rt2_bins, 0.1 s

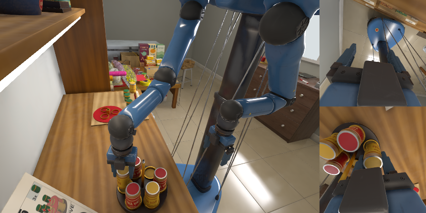R 542 135 106, 0 -1 -100, 86 -50 1, 49. L 165 216 131, 0 0 -100, 0 -100 0, 94. Base. Camera 629 516 645, -42 -74 -53, -89 45 8

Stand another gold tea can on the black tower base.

0 127 129 126 128 128 129 153 128 128 128 128 128 128 0 128 128 128
